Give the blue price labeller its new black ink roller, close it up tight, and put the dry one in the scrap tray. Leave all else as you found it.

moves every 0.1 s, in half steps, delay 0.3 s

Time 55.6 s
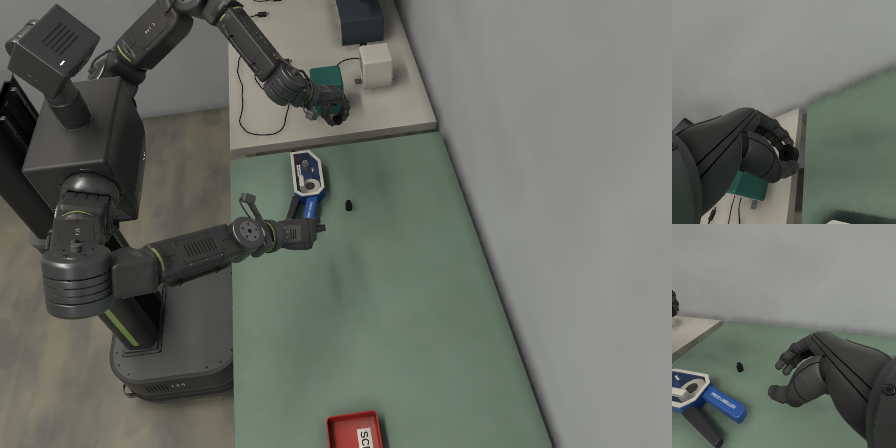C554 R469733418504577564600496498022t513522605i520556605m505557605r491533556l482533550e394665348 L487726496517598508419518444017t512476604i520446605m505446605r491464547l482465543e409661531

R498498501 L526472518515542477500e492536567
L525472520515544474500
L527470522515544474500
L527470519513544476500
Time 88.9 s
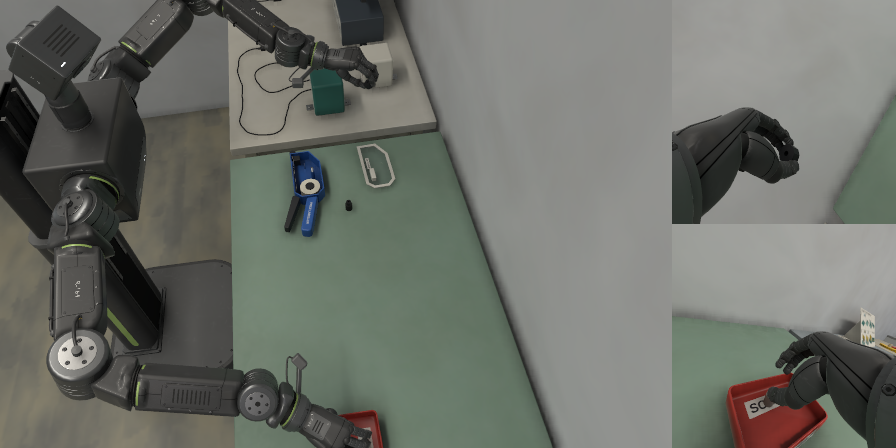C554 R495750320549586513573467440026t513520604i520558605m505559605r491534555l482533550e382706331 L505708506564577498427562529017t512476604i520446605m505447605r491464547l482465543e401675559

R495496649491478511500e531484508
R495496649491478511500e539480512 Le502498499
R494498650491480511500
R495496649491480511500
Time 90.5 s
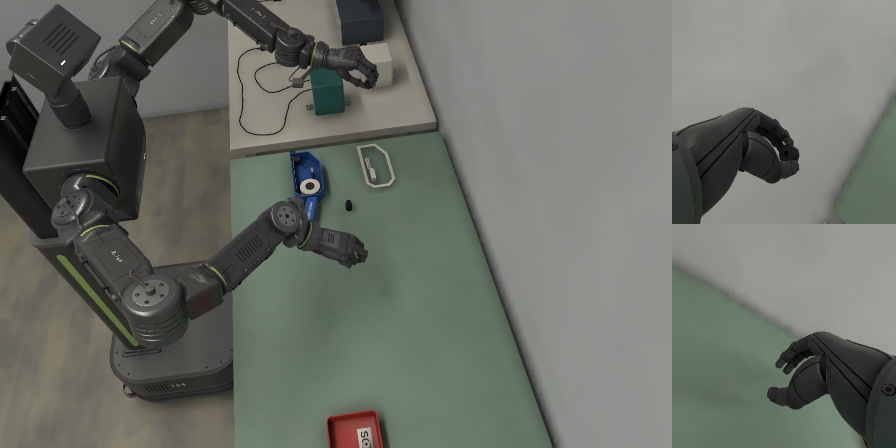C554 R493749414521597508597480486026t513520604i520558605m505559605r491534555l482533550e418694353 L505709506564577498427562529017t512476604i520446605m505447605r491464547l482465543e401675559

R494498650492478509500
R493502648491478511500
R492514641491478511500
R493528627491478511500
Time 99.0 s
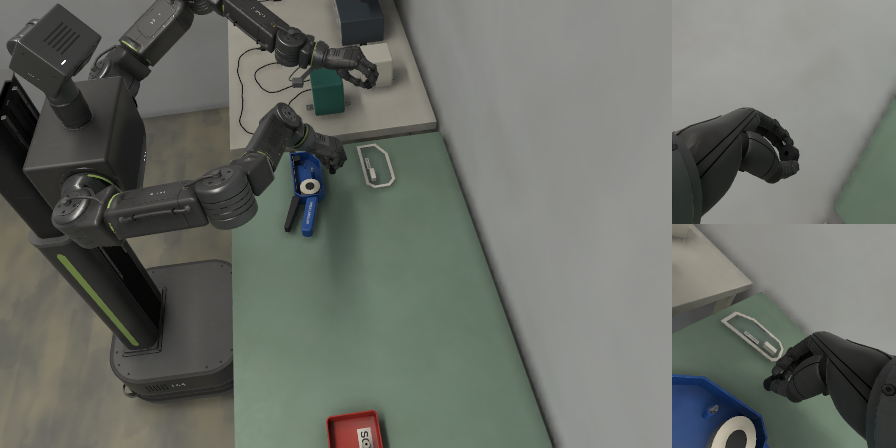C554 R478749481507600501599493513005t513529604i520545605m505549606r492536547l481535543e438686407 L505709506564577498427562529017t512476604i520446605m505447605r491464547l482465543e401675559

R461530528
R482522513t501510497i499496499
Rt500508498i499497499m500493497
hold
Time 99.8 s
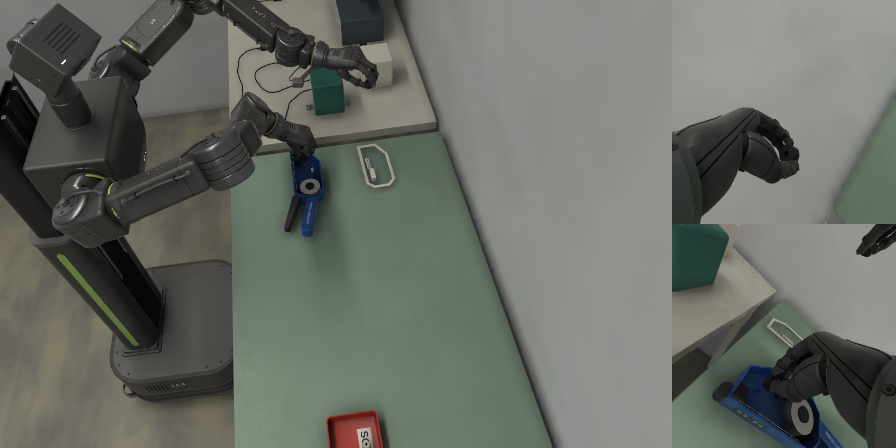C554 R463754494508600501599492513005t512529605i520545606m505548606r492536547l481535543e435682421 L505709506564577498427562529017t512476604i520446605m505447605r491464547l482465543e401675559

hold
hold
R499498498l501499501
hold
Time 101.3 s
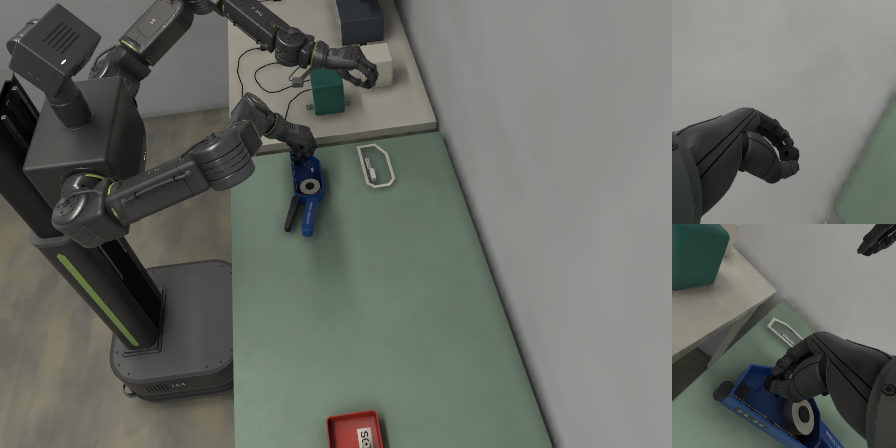C554 R463755494508600501599492513006t512529604i520545606m505549606r492536547l483533544e435682421 L505709506564577498427562528017t512476604i520446605m505447605r491464547l482465543e401675559

R497514500
R496514498
R496514498
R496514498
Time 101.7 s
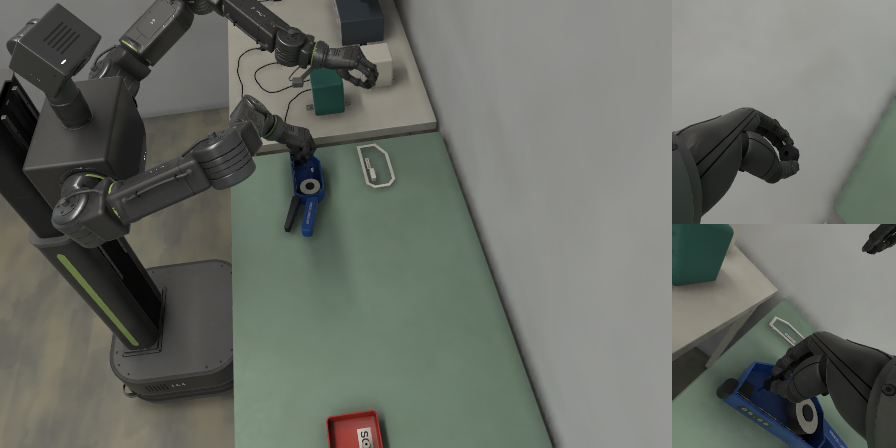C554 R462757495509600500599491513006t512529604i520545606m505549606r492536547l483533544e435683423 L505709506564577498427562528017t512476604i520446605m505447605r491464547l482465543e401675559

R499514498
R499514498
R499514498 Lt502486496
R499514498
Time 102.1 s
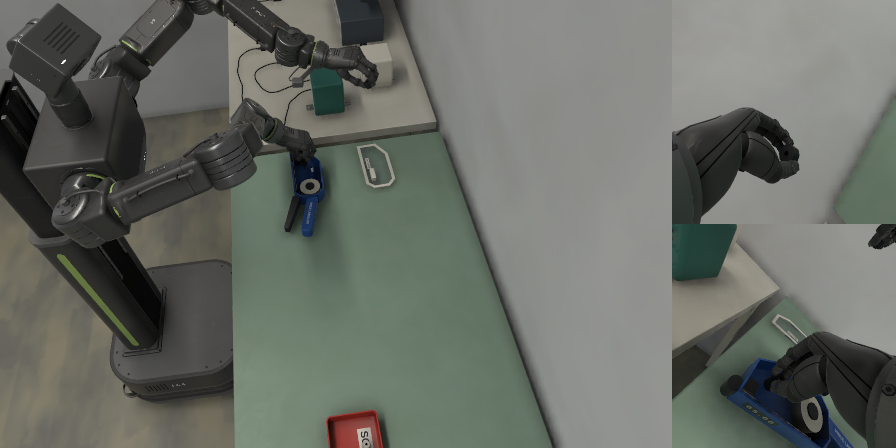C554 R462760495509600500599491513006t512529604i520545606m505549606r492536547l483533544e435685423 L505709506564577498427562529017t512476604i520446605m505447605r491464547l482465543e401675559

R499514498
R497514497
R497512497
hold
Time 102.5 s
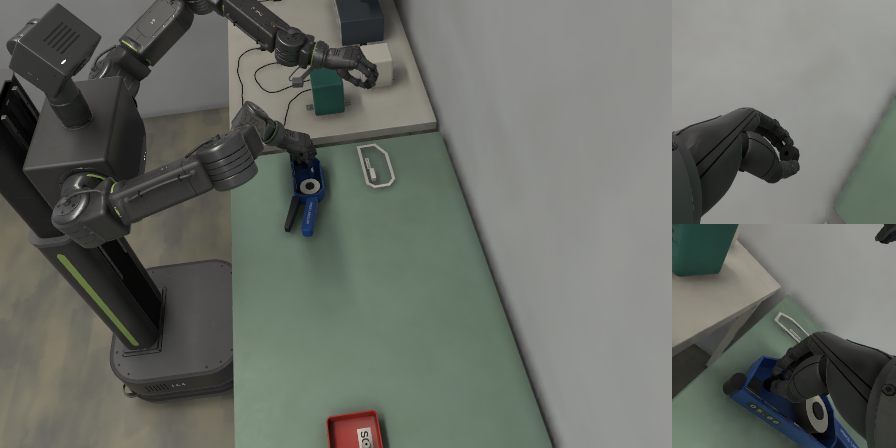C554 R462762495509600500599491513005t512529604i520545606m505549606r492536547l483533544e436686424 L505709506564577498427562528017t513476604i520446605m505447605r491464547l482465543e401675559

hold
hold
hold
hold
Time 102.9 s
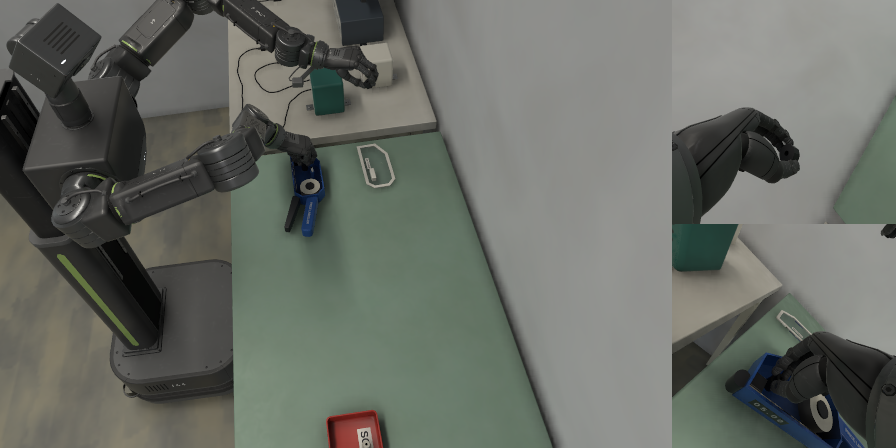C554 R462763495509600500599491513006t512529604i520545605m505549606r492536547l483533544e436687424 L505709506564577498427562529017t513476604i520446605m505447605r491464547l482465543e401675559

hold
Rt500505499i500498500m500496499
R499498498t500499500i500499500m500499500
Ri500501500m500501500
Rt500498500i500502500m500502500
Rt500498500i500503500m500503500
Rt500497500i500503500m500503500
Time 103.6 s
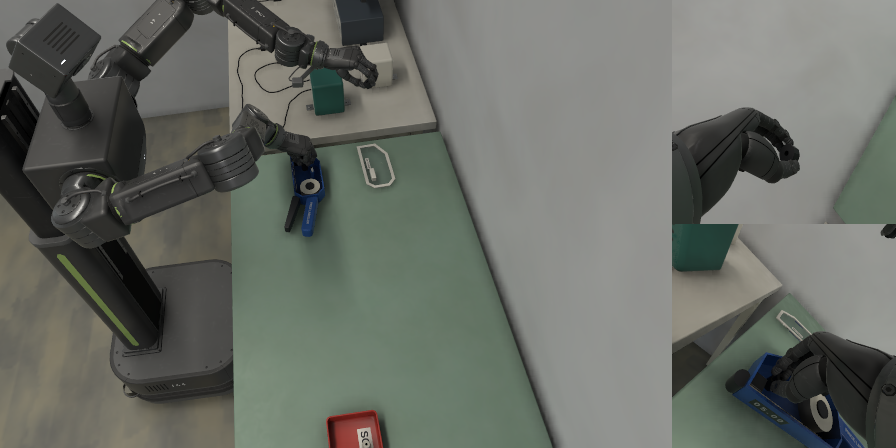C554 R462763495509600500599491513007t512527605i521546606m505549606r492536547l483533544e436687424 L505709506564577498427562528017t513476604i520446605m505447605r491464547l482465543e401675559

Rt500496500i500507500m500504500r500498502l500500501
Rt501499500r500498503l500499504
Ri499504500r500499505
Rr500499504
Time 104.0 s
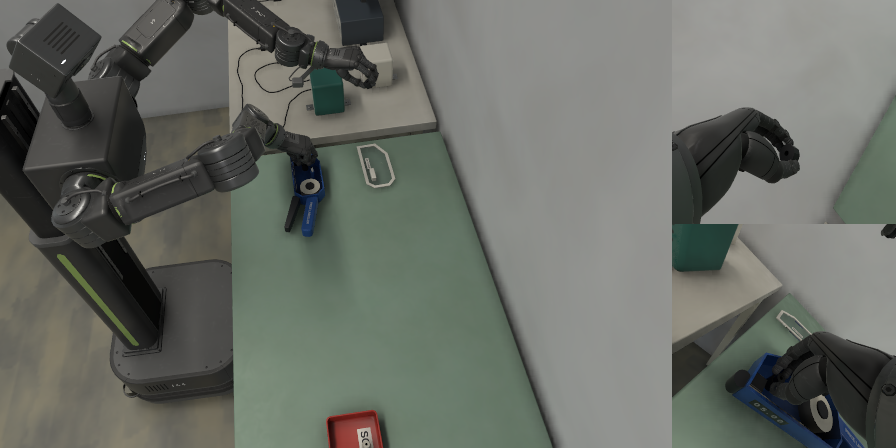C554 R462763495509600500599491513013t512525605i521549606m505552606r492536547l483533544e436687424 L505709506564577498427562529017t513476604i520446605m505447605r491464547l482465543e401675559

Rm500500499
R499500498r500500502l500500501
Rr500500502l500500501 Lt500486496
Rl500500501
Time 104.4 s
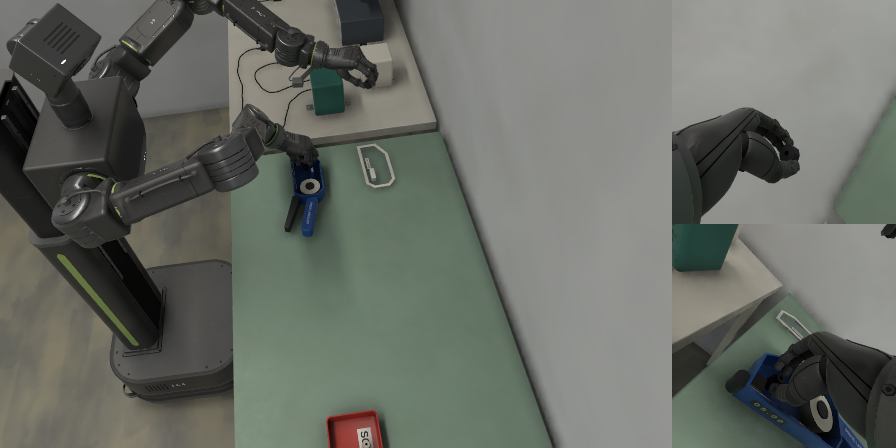C554 R462763495509600500599491513017t513524605i520554606m505554606r492534553l482532548e436687424 L505709506564577498427562528017t513476604i520446605m505447605r491464547l482465543e401675559

R499492498r500500502l500500501
R497482497
R502468496502500499500
R508454494503500500500
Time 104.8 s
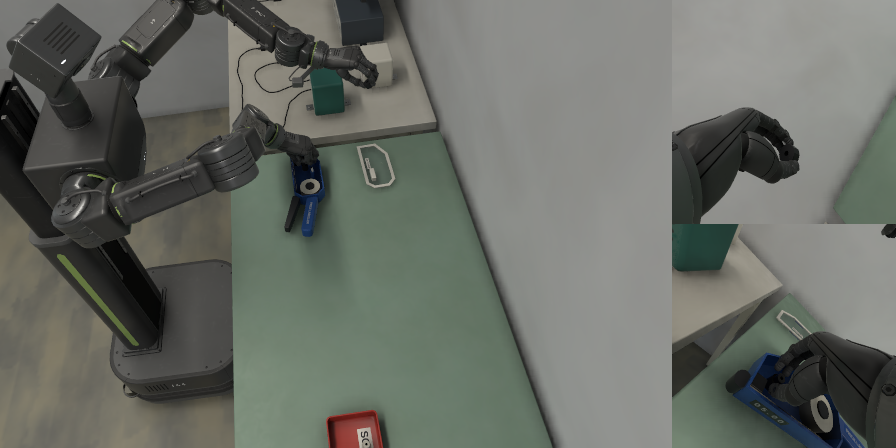C554 R462763495509600500599491513017t513525605i520554606m505554605r492534555l482532549e436687424 L505709506564577498427562528017t512476604i520446605m505447605r491464547l482465543e401675559

R531452490507500502500
R567458483512500505500
R601470477518498506500
R623484471519498507500
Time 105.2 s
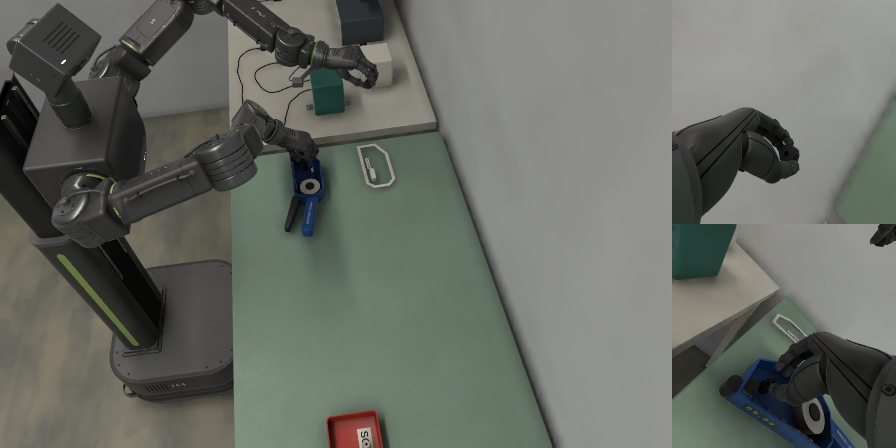C554 R465757494508600502599491513017t513525605i520554606m505554605r492534556l482532549e436684422 L505709506564577498427562528017t512476604i520446605m505447605r491464547l482465543e401675559

R633492468521498506500
R637496467521498506500
R636502468521496506500
R632510469522496507500
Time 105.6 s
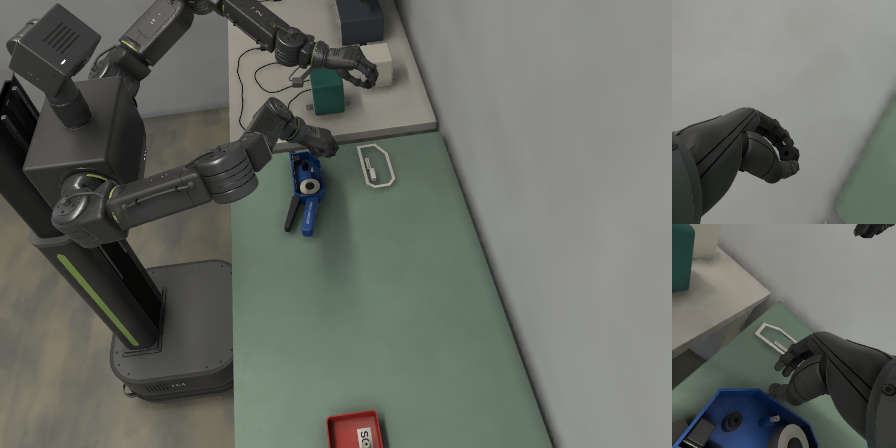C554 R481754491505599511599494514017t513525605i520554606m505554605r492534556l482532549e438687414 L505709506564577498427562529017t512476604i520446605m505447605r491464547l482465543e401675559

R610520472521498506500
R578530478517498504500
R546530487
hold
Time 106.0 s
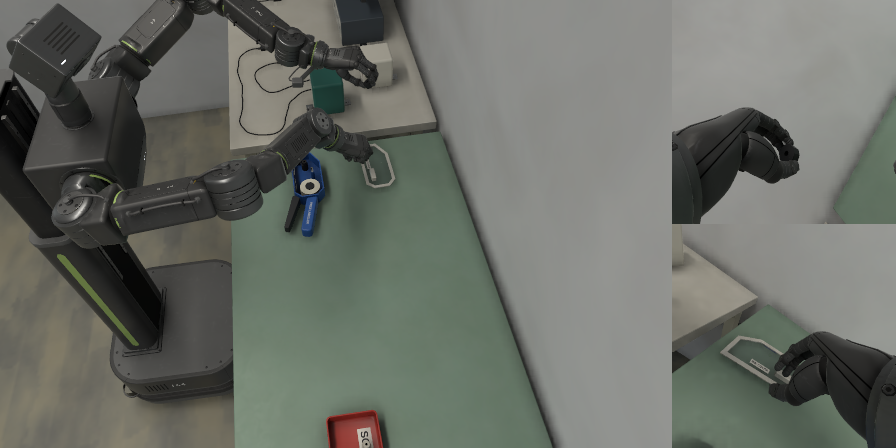C554 R502755487500598522599497515017t513525605i520554606m505554605r492534556l482532549e439695411 L505709506564577498427562529017t512476604i520446605m505447605r491464547l482465543e401675559

R507510496
hold
hold
hold
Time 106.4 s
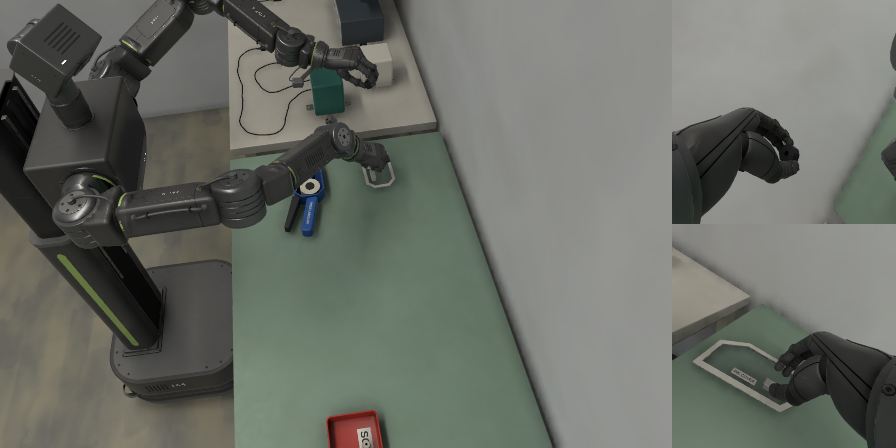C554 R508759485499597526599497515017t513525605i520554606m505554605r492534556l482532549e440700412 L505709506564577498427562529017t512476604i520446605m505447605r491464547l482465543e401675559

hold
R497498500
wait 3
R497512500502500499500t500497500i500502499m500502500
R496526501
R494536500t500498500i500502500
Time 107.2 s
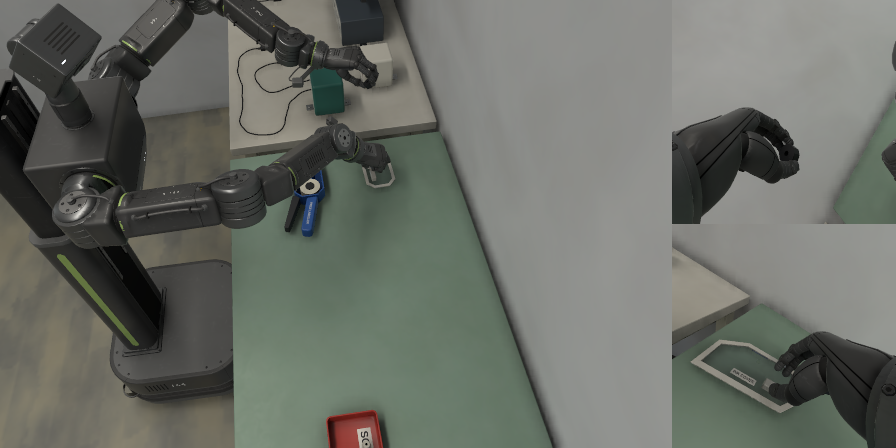C554 R508759486499597526599497515017t513525605i520554606m505554605r492534556l482532549e440700412 L505709506564577498427562529017t512476604i520446605m505447605r491464547l482465543e401675559

R496536498
hold
hold
hold
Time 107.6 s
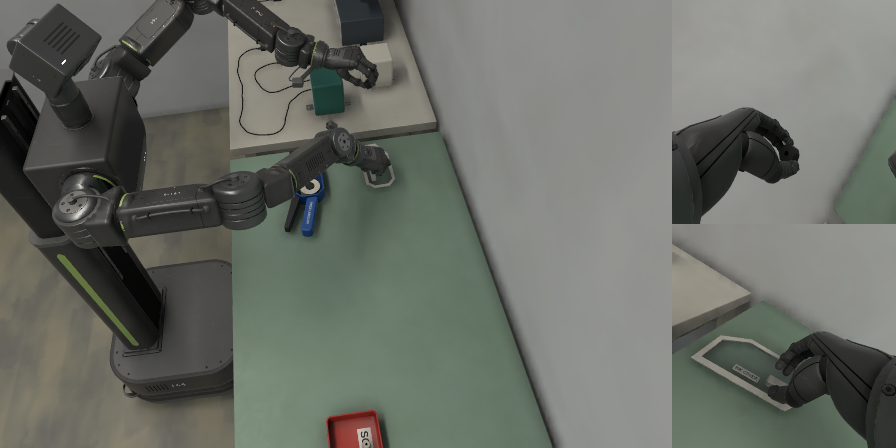C554 R508764486500596526599496515022t513522605i520556605m505556605r492534556l482532549e440703413 L505709506564577498427562529017t512476604i520446605m505447605r491464547l482465543e401675559

R497500500
hold
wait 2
R497498497
hold
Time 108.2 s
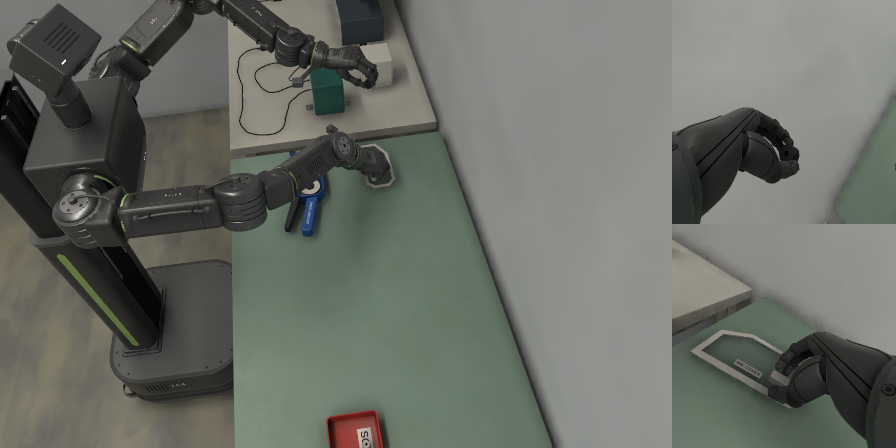C554 R508766486500596526599496515022t513522605i520556606m505556605r492534556l482532549e440704413 L505709506564577498427562529017t512476604i520446605m505447605r491464547l482465543e401675559

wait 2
Rt500504500i500497500m500498500
Rt500506500i500494500m500496500
Rm500496500
Rt500505500i500494500m500496500
Rt500505500i500494500m500496500
Rt500500499i500499500m500496501
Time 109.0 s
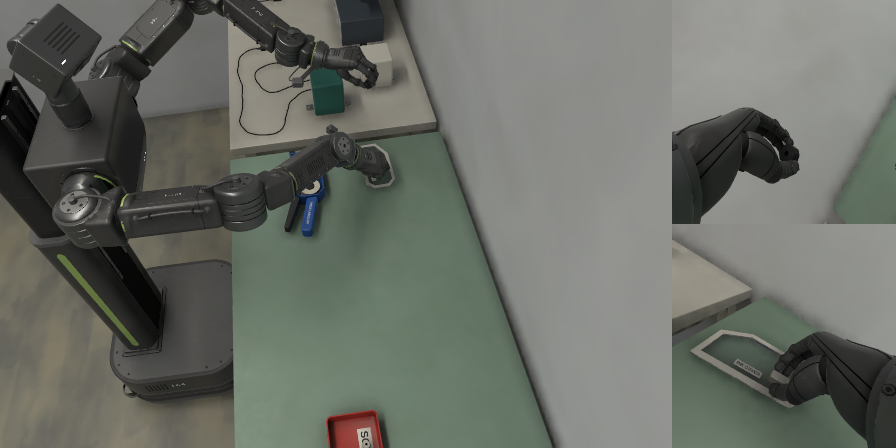C554 R508765486500596526599496515013t513527605i520552606m505553605r492534556l482532549e440704413 L505709506564577498427562529017t512476604i520446605m505447605r491464547l482465543e401675559

Rt500500499m500495500
Rt500508498i499495498m500499499r500500499
Rt501515496i499492497m500497497r500500498l500501499
Rt502519494i499490497m500495497r500500497l501500498
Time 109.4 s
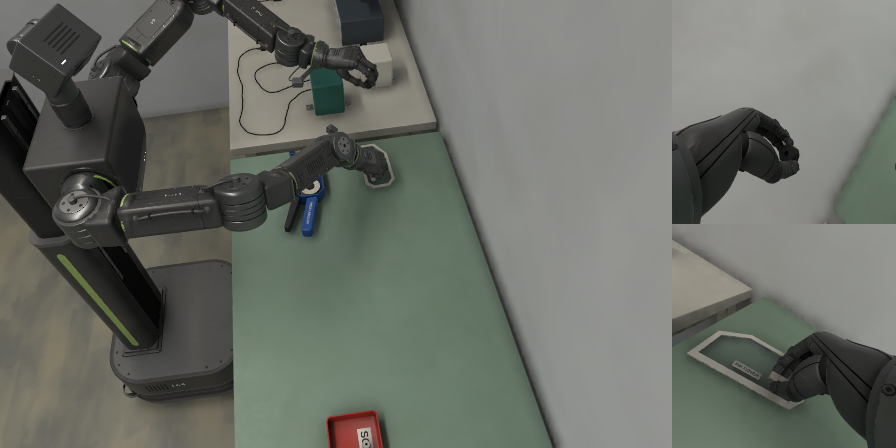C554 R508765486500596526599496515010t513527605i520550606m505549606r492534556l482532549e440704413 L505709506564577498427562529017t512476604i520446605m505447605r491464547l482465543e401675559

Rt502517494m500494497l501501498
Rt502516495r500500498l501501498
Rm499493497r500500498l500500498
Rr500500498l500500498
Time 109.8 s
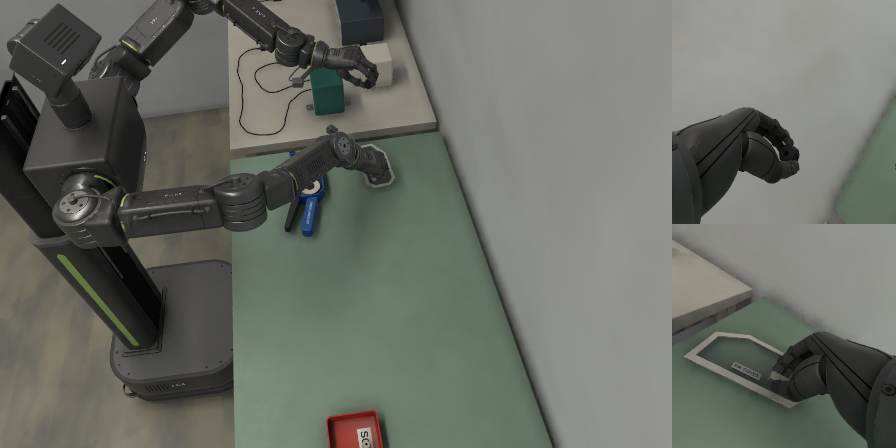C554 R508766486500596526599496515007t512529604i521548606m506550605r492534553l483533548e440704413 L505709506564577498427562529017t512476604i520446605m505447605r491464547l482465543e401675559

hold
Rt503516494r500500498l500500498
hold
Rr500500498l500501498
R499496498
R497484500
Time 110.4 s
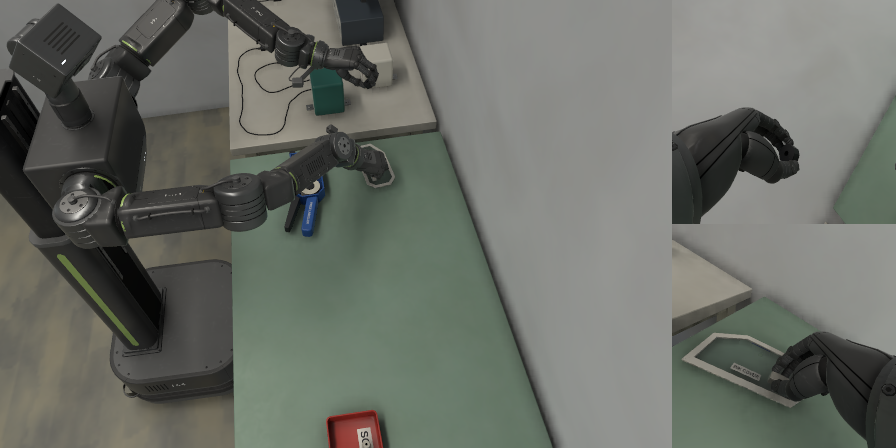C554 R508765486500596526599496515007t512530605i521548606m505550605r492534549l482533544e440704413 L505709506564577498427562529017t512476604i520446605m505447605r491464547l482465543e401675559

R497468500i497490496r499501499l500501499
R496440498
R492416497
R461412488
R426420481500502500500t504516494r500501499
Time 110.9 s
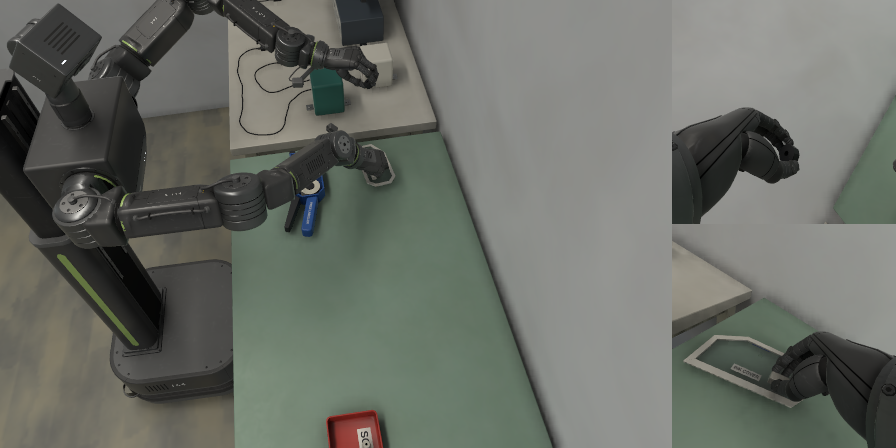C554 R508763486500596526599496515007t512529605i521548606m505550605r492534548l482535543e440702412 L505709506564577498427562529017t512476604i520446605m505447605r491464547l482465543e401675559

R390444473e489430428
R366468467500502500500e485438424
R354486462500502500500e483450428
R350496463 Lt502486496
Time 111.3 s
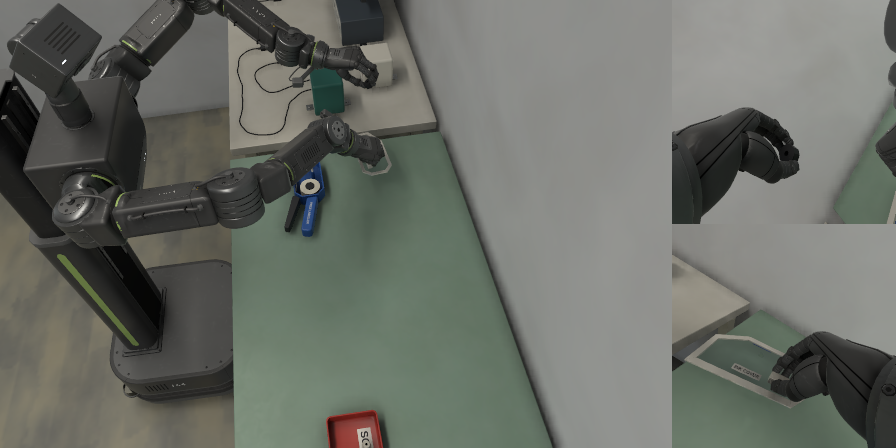C554 R501750484500596526599496515007t513529605i520548606m505550605r491535547l482535542e439691404 L505709506564577498427562529017t512476604i520446605m505447605r491464547l482465543e401675559

R353502463
R361510466500502500500
R390522473
R425530483
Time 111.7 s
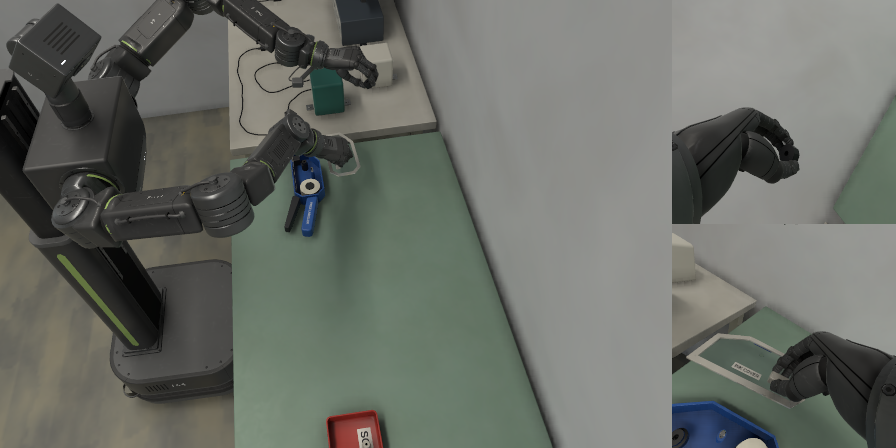C554 R479748479501596527599495514007t513529605i520548606m505550605r491535547l482535542e436684393 L505709506564577498427562529017t513476604i520446605m505447605r491464547l482465543e401675559

R460528490
hold
hold
hold
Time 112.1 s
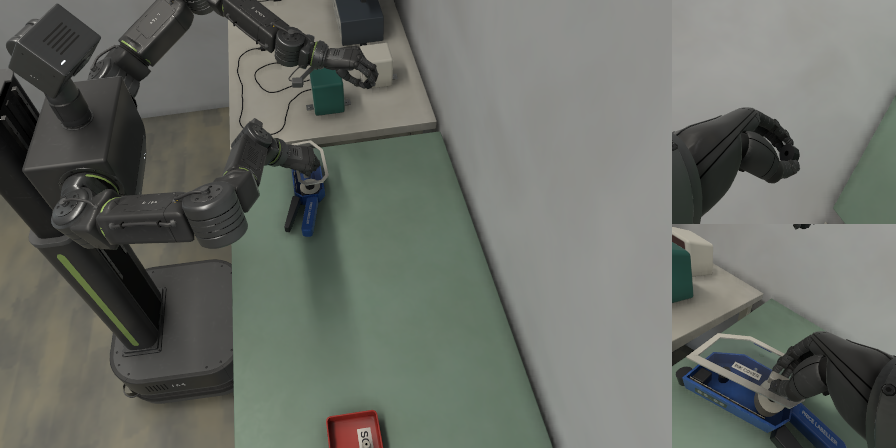C554 R463751475501596527599495513007t513529605i520548606m505550605r491535547l482535542e436685390 L505708506564577498427562529017t513476604i520446605m505447605r491464547l482465543e401675559

R496498498
hold
Rr500501500l501499502
Ri498492497
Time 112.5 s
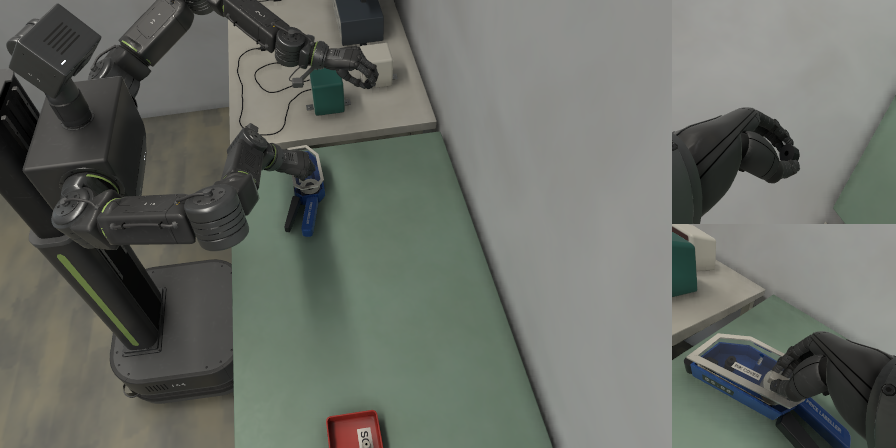C554 R461753475501596526599496513007t513529605i520548606m505550605r491535547l482535542e436686389 L505709506564577498427562529017t513476604i520446605m505447605r491464547l482465543e401675559

hold
Rt503515495l501499501
Rt502515495
hold
hold
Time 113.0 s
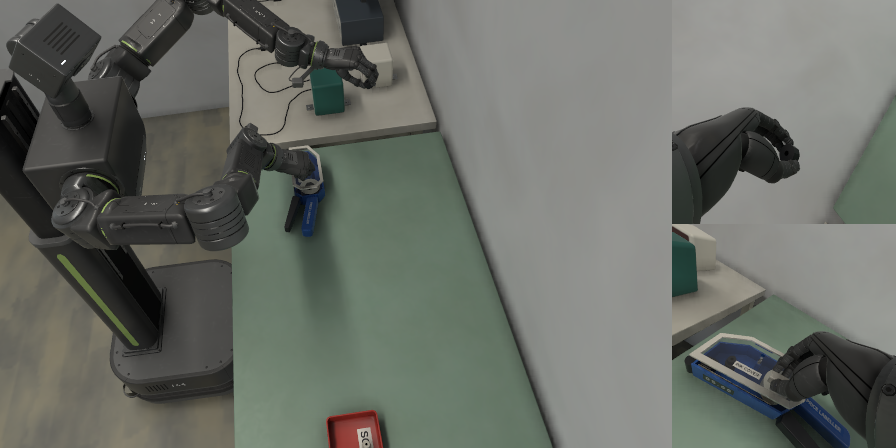C554 R461753475500596526599496513007t514530605i520549606m505550605r492536547l482534544e436685389 L505709506564577498427562529017t513476604i520446605m505447605r491464547l482465543e401675559

hold
hold
Lt500486496m500506497
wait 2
R499500498501500502500
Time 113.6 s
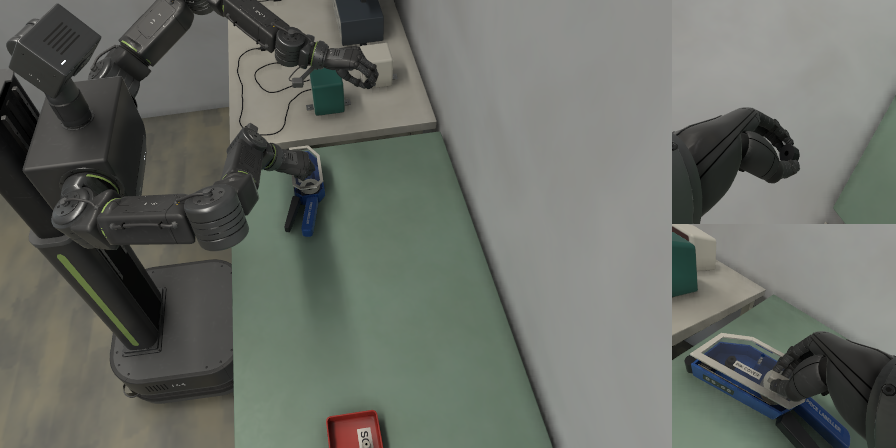C554 R461753475500596526599496513007t513530605i520549606m505549605r492536547l483533544e436685389 L505709506564577498427562529017t513476604i520446605m505447605r491464547l482465543e401675559

R499502498504498505500
R500504497506498508500
R499506496508498509500
R499506496506498508500
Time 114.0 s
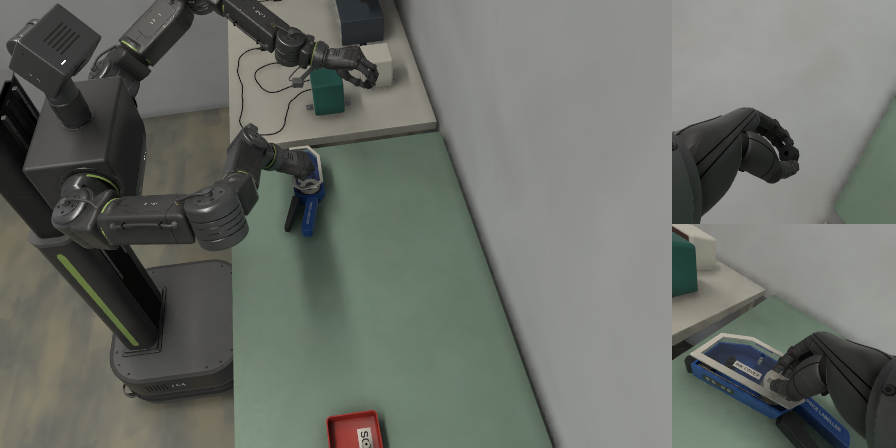C554 R461753475500596527599496513007t513530605i520549606m505549605r492536547l483533544e436686389 L505709506564577498427562529017t512476604i520446605m505447605r491464547l482465543e401675559

R499510496
R499512498
R497514500
R497512500
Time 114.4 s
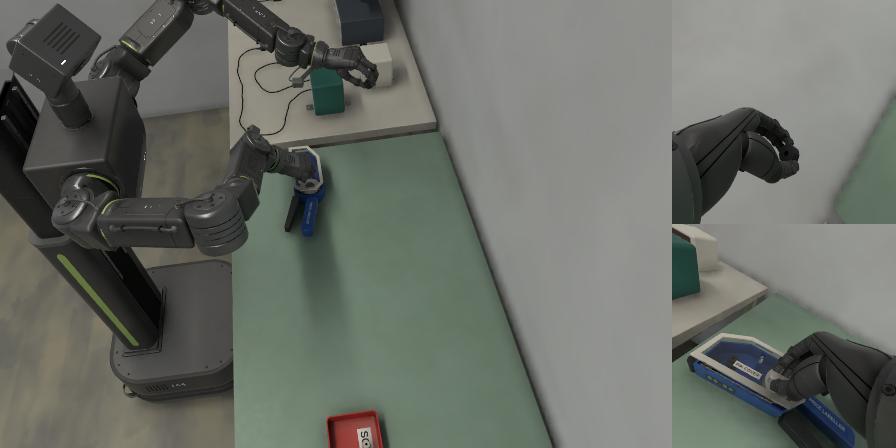C554 R461754475495595530599500514007t513530605i520549606m505549605r492536547l483533544e436687387 L505709506564577498427562529017t512476604i520446605m505447605r491464547l482465543e401675559

R497512500
R497510500
R500508500
R501506502
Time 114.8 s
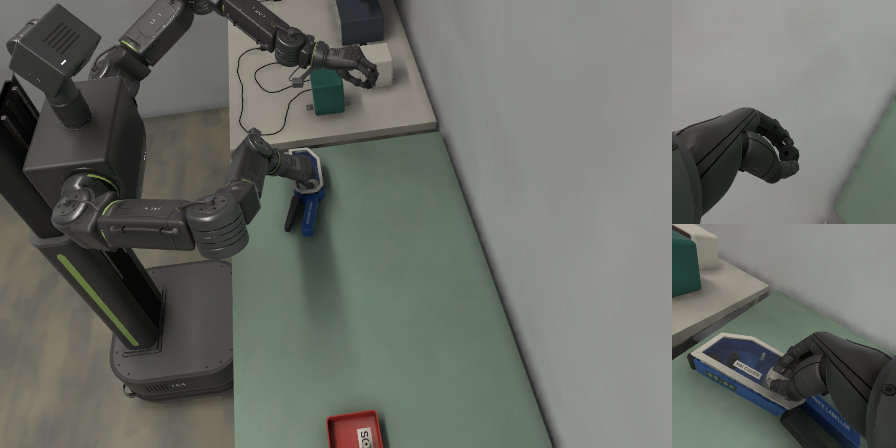C554 R461756475495595530599501514007t513530605i520549606m505549605r492536547l483533544e436689387 L505709506564577498427562529017t512476604i520446605m505447605r491464547l482465543e401675559

R500504500500500497500
R500504500502500493500
R496504498502500490500
R496506498502500487500
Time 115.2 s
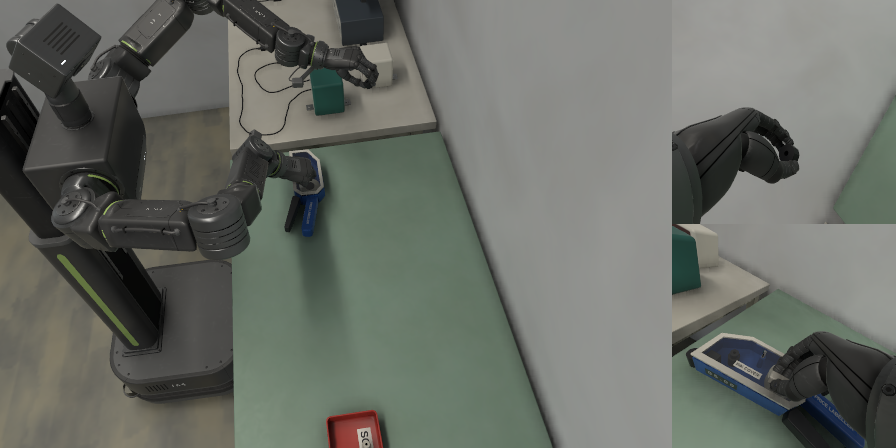C554 R462758475495595530599501514007t513530605i520549606m505549605r492536547l483533544e436690388 L505709506564577498427562529017t512476604i520446605m505447605r491464547l482465543e401675559

R496504498502500490500
R496502498
hold
hold
